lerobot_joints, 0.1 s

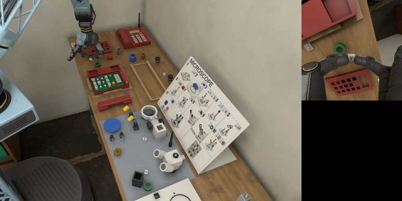R joints -1 45 26 110 -35 32 -81, 635 231 50, 0 1 -100, -67 74 1, 10, tips 0 -18 158, 30 114 166, 0 14 160, -30 113 166. Torso joints 493. Base. Camera 21 -802 933, 51 46 -72, 70 -71 5
{"j1.pos": -0.9, "j2.pos": 45.4, "j3.pos": 26.4, "j4.pos": 110.2, "j5.pos": -35.1, "j6.pos": 32.4, "j7.pos": -81.1, "grip.pos": 6, "thumb_x.pos": 0.0, "thumb_y.pos": -18.4, "thumb_z.pos": 157.8, "index_x.pos": 30.3, "index_y.pos": 114.2, "index_z.pos": 165.8, "middle_x.pos": 0.0, "middle_y.pos": 14.5, "middle_z.pos": 160.2, "ring_x.pos": -30.3, "ring_y.pos": 112.7, "ring_z.pos": 166.4, "t1.pos": 492.9, "forward.pos": 0.0, "left.pos": 0.0, "turn_left.pos": 0.0}

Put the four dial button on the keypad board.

{"j1.pos": 1.7, "j2.pos": 41.6, "j3.pos": 23.6, "j4.pos": 114.7, "j5.pos": -29.3, "j6.pos": 29.3, "j7.pos": -71.3, "grip.pos": 0, "thumb_x.pos": 0.0, "thumb_y.pos": -16.5, "thumb_z.pos": 157.0, "index_x.pos": 30.3, "index_y.pos": 117.6, "index_z.pos": 163.0, "middle_x.pos": 0.0, "middle_y.pos": 12.0, "middle_z.pos": 159.0, "ring_x.pos": -30.3, "ring_y.pos": 111.9, "ring_z.pos": 167.3, "t1.pos": 492.8, "forward.pos": 0.0, "left.pos": 0.0, "turn_left.pos": 0.0}
